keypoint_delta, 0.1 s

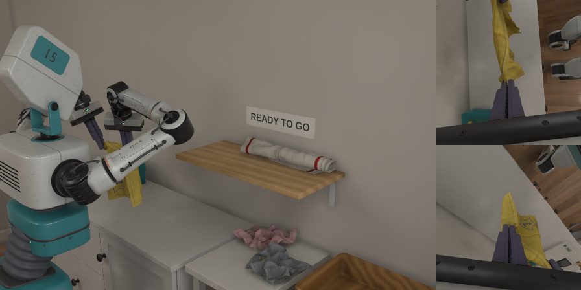R -326 502 1582, 2 93 36, -99 -2 11, 2. L -462 513 1722, 39 92 -3, -63 25 -74, 2. Base. Camera 839, 0 29 96, 100 1 0

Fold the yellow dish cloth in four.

R496509497497500501506500500 L495507499502499504496501497 B500500500
